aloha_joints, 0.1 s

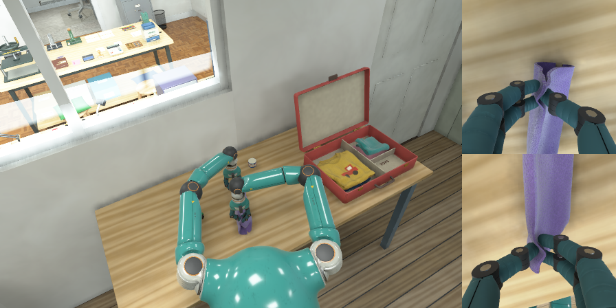R joints 127 35 -88 99 -78 79 -7, 438 45 93, 1 0 -100, 9 -100 0, 0, tips 0 -8 144, 12 7 145, -12 6 146. L joints 123 33 -96 50 -69 82 -43, 646 66 90, 1 1 -100, 10 -99 -1, 0, tips 0 9 145, 12 -7 146, -12 -6 146. Torso joints 396. Base. Camera -478 44 1334, 74 1 -67, -7 -99 -9
[2.151, 0.569, -1.684, 0.872, -1.212, 1.438, -0.752, 0.00, 0.000, 0.009, 0.145, 0.012, -0.007, 0.146, -0.012, -0.006, 0.146, 2.208, 0.616, -1.530, 1.720, -1.354, 1.376, -0.122, 0.00, 0.000, -0.008, 0.144, 0.012, 0.007, 0.145, -0.012, 0.006, 0.146, 0.396, 0.000, 0.000, 0.000]

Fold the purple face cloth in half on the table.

[2.130, 0.609, -1.689, 0.922, -1.224, 1.411, -0.749, 0.00, 0.000, -0.019, 0.127, 0.012, 0.017, 0.134, -0.012, 0.016, 0.134, 2.196, 0.567, -1.538, 1.685, -1.372, 1.362, -0.110, 0.00, 0.000, 0.018, 0.128, 0.012, -0.014, 0.135, -0.012, -0.015, 0.134, 0.396, 0.000, 0.000, 0.000]
